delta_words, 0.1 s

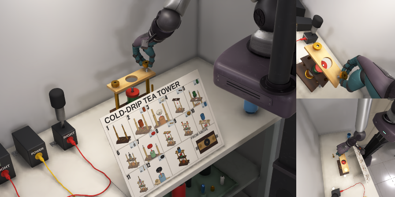R -49 882 1427, 9 99 13, -81 -1 59, 19, tips 16 28 124, 24 63 125, 6 62 125, -10 43 56, -22 42 51. Base. Camera 1170, -3 59 81, 100 5 0

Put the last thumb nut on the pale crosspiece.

R right 2 down 4 tipnear 2 tipleft 1 close 15t501514497i498491497m501494497r500500500l500500500 B500500500
